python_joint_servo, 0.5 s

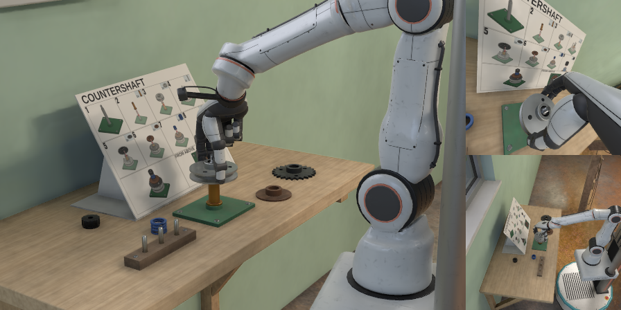R joints 14 -12 128 -49 47 52, 500 -179 111, 0 0 -100, 58 -81 0, 99, tips 21 6 177, 34 126 178, 9 127 178, -15 61 79, -31 60 72. Torso joints 392. Base. Camera -124 1343 652, 34 -89 -30, -94 -35 -2
arm.servo_j([0.239, -0.205, 2.229, -0.862, 0.816, 0.913])
arm.gripper.move(0.099)
arm.move_thumb(0.021, 0.006, 0.177)
arm.move_index(0.034, 0.126, 0.178)
arm.move_middle(0.009, 0.127, 0.178)
arm.move_ring(-0.015, 0.061, 0.079)
arm.move_little(-0.031, 0.060, 0.072)
torso.move(0.392)
base.move(0.000, 0.000, 0.000)

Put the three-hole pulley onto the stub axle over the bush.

arm.servo_j([0.321, -0.232, 2.273, -0.639, 0.624, 0.610])
arm.gripper.move(0.085)
arm.move_thumb(0.023, 0.042, 0.174)
arm.move_index(0.033, 0.109, 0.177)
arm.move_middle(0.009, 0.107, 0.176)
arm.move_ring(-0.014, 0.060, 0.079)
arm.move_little(-0.030, 0.059, 0.072)
